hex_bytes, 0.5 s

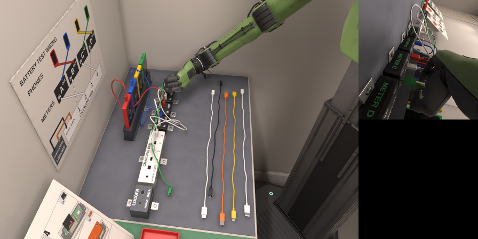R -64 758 904, -94 34 6, -11 -12 -99, 9, tips 17 30 106, 18 65 107, 6 44 73, -10 40 66. Base. Camera 824, 0 73 69, 100 0 0

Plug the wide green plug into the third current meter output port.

800800800800800800F9B7FF83280D80E79F8018007FB810800800800800800800
